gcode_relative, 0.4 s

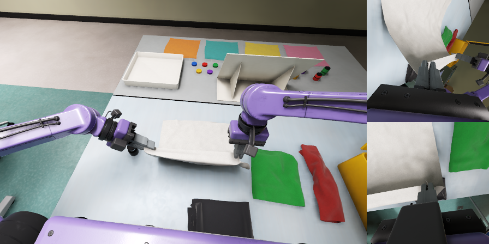R 360 -146 201, -17 -1 -99, 0 -100 1, 3. L 359 143 198, 1 -79 -61, 16 -60 79, 6. Base. Head 6 54. Camera 123 7 683, 58 6 -81, 10 -100 0

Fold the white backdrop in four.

T1 G91 G1 X-41.6 Y-0.3 Z-24.0 A0.1 B6.0 C-0.1 S4.0
T2 G91 G1 X-41.3 Y0.1 Z-23.7 A1.6 B0.8 C-6.8 S0.0
